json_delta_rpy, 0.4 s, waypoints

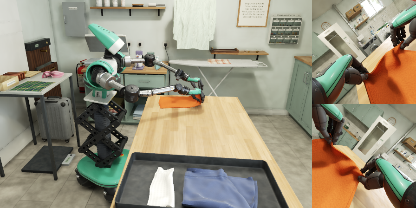R 773 -108 204, 47 15 -87, 82 29 50, 0, tips 25 43 122, 27 58 127, 4 52 125, -13 48 122, -28 50 110. L 772 68 222, 48 -16 -87, -82 28 -50, 0, tips 14 -42 124, 21 -51 126, 4 -51 125, -13 -47 122, -28 -49 109. Base. Camera 672 -1921 879, -12 92 -37, 99 13 0

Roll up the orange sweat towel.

{"right": {"position": {"x": -18.3, "y": 0.7, "z": -1.5}, "rotation": {"roll": 2.0, "pitch": -5.8, "yaw": -1.1}, "thumb": {"thumb_x": -5.2, "thumb_y": 26.6, "thumb_z": -13.8}, "index": {"index_x": -7.1, "index_y": -21.6, "index_z": -9.4}, "middle": {"middle_x": 0.9, "middle_y": -6.6, "middle_z": -3.4}, "ring": {"ring_x": 0.1, "ring_y": -0.6, "ring_z": -0.2}, "little": {"little_x": 0.1, "little_y": 0.9, "little_z": 0.0}}, "left": {"position": {"x": -34.2, "y": 0.9, "z": -0.9}, "rotation": {"roll": -1.9, "pitch": -5.8, "yaw": 0.7}, "thumb": {"thumb_x": 4.8, "thumb_y": -32.7, "thumb_z": -17.0}, "index": {"index_x": -1.9, "index_y": 19.9, "index_z": -8.9}, "middle": {"middle_x": 0.6, "middle_y": 8.9, "middle_z": -4.7}, "ring": {"ring_x": 0.0, "ring_y": -0.8, "ring_z": -0.1}, "little": {"little_x": 0.0, "little_y": -0.2, "little_z": 0.0}}, "base": {"forward": 0.0, "left": 0.2, "turn_left": 0.0}}
